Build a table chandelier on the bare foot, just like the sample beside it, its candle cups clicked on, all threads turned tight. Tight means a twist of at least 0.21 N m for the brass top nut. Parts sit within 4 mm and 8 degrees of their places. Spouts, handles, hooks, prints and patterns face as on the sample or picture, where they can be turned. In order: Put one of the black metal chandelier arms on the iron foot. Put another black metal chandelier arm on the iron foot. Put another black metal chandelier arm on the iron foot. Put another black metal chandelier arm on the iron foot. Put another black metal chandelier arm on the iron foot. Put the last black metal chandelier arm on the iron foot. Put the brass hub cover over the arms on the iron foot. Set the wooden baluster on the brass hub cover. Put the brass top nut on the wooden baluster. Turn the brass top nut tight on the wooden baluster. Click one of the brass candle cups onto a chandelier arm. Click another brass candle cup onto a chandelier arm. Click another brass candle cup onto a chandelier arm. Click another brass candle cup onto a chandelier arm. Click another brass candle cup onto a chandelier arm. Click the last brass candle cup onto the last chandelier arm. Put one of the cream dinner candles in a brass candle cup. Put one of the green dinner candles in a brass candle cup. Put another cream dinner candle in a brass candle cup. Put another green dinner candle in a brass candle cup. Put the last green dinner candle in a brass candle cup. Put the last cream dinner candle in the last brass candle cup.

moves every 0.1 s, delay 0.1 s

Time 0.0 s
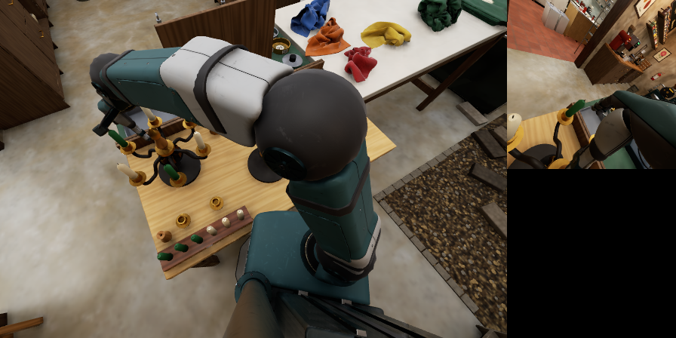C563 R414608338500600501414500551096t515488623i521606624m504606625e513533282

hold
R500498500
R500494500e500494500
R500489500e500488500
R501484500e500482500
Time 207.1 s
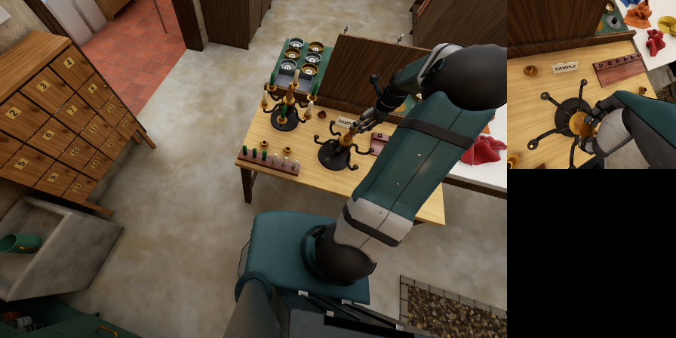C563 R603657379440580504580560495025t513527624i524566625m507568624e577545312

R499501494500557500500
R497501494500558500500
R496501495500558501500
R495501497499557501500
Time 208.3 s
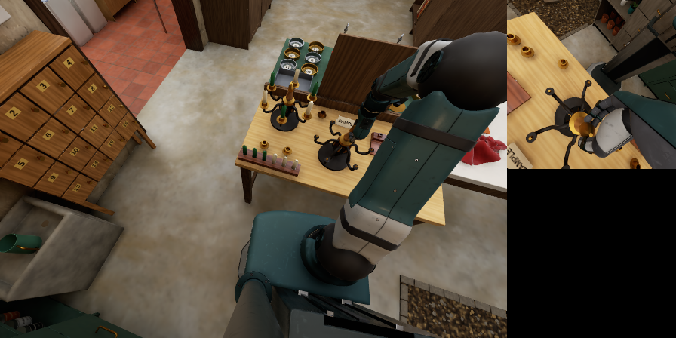C563 R602657378513580558482560422025t514528624i524567625m507569624e570540309

R500501500500498500500t503511497i499496499m500498499
R501501500500491500500t501504499i500498500m500499500
R503501500501481500500t499499500i500501500m500501500
R504501500501466500500t499497500i500503500m500503500
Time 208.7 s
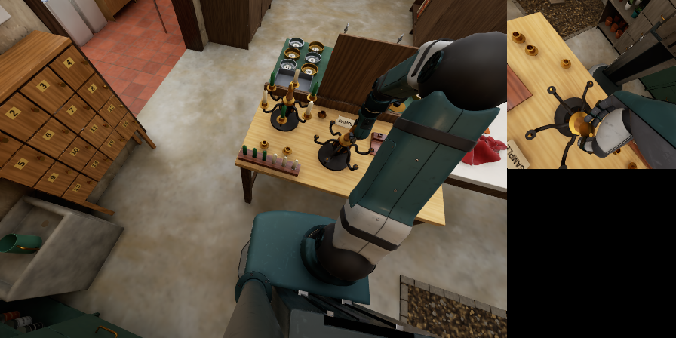C563 R603657378505580560493560420027t515526624i524568625m506569624e571540309

R506501501501453500500
R507501503500446500500
R506501504500444500500
R505500504501443500500
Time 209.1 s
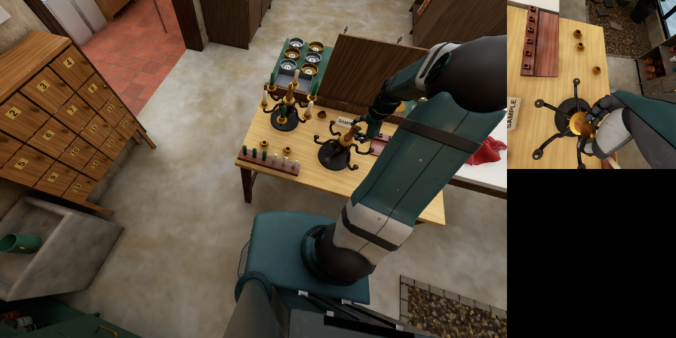C563 R603658378461580546551560438032t514524624i524570625m506572624e574542309

R503500504501442500500t500499500m500498500
R502500505500442500500t500499500
R501500506500443500500
R500500507500443500500
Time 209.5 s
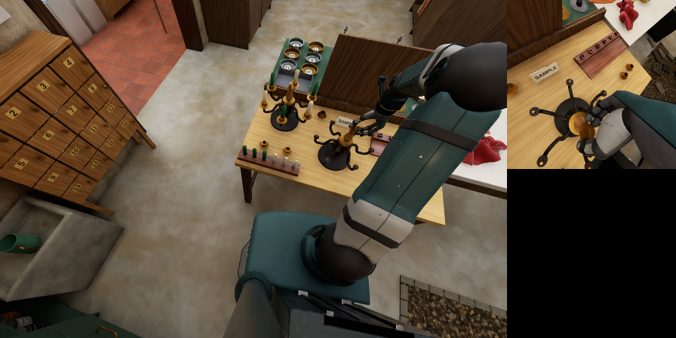C563 R603658379440580500580560500032t514523624i524570625m506570624e577546313

R498500506500442500500
R497500505500442500500
R496500505501443500500
R495500504500443500500
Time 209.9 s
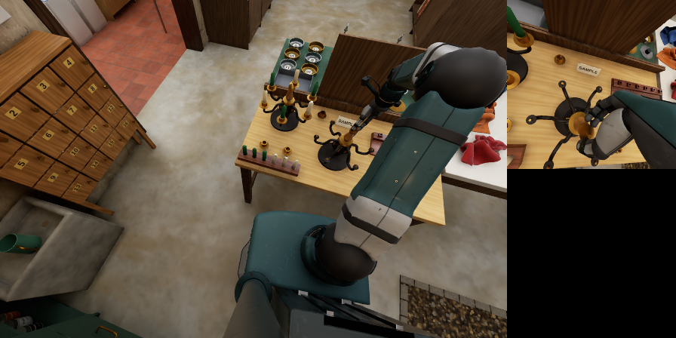C563 R603658380461580454551560561033t514522624i524570625m506570624e578550317

R494500503500443500500
R494500501500443500500
R494500500500442500500
R494500498500443500500
